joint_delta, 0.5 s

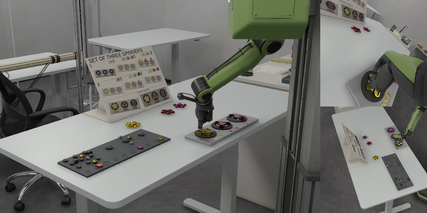R joints -34 39 87 -68 122, 151 -521 35, 0 -2 -100, -24 -97 1, 0, tips 18 37 107, 19 56 108, 7 43 74, -10 40 66. Torso joints 907. Camera 283 1114 668, 2 -95 -32, -100 -2 0

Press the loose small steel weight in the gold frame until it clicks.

R516489468519490500t500505499i501495499m500500500r500500499
